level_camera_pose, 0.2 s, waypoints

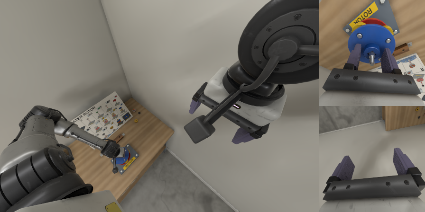R 126 218 110, 0 100 0, -74 0 67, 94. L -272 808 136, 0 100 0, -100 0 -6, 49. Base. Camera 960, 0 83 55, 100 0 0
R532554277500600500426500567094 L432702284500600500400500494049 B500500500

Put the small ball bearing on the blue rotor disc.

R532554278 L432695284500600500400500495049 B499500500
